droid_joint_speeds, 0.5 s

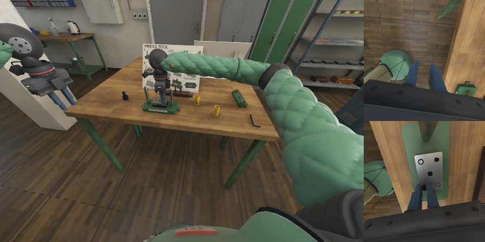R joints 89 33 -84 107 -89 95 -1, 728 -38 934, 0 0 -100, 96 -27 0, 12. L joints 107 67 -93 122 102 -97 -64, 623 340 1030, 0 0 -100, 86 -50 0, 26. Torso joints 551. Camera 143 -15 1315, 71 -16 -69, -21 -98 0

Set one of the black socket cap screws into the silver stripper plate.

[0.00, 0.00, 0.01, 0.00, -0.01, 0.01, 2.05, 1.00, 0.00, 0.00, 0.00, 0.00, 0.01, -0.01, 0.00, 0.77, -0.004]
